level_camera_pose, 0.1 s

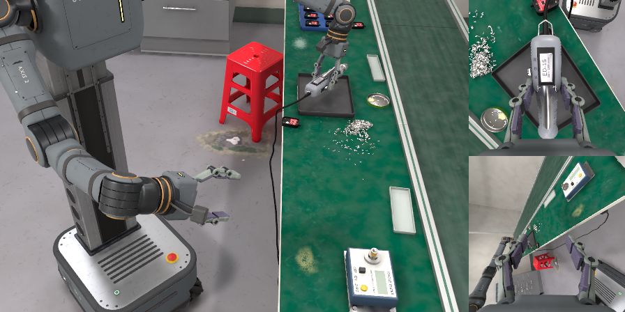R -8 722 704, 75 47 47, -25 85 -46, 74. L 301 935 1437, -18 96 -22, -77 0 64, 47. Camera 1787, 1 66 75, 100 -1 0
R498680426575547547475585454074 L575734609482596478423500564047

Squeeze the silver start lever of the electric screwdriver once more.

L575733609482596478423500564030
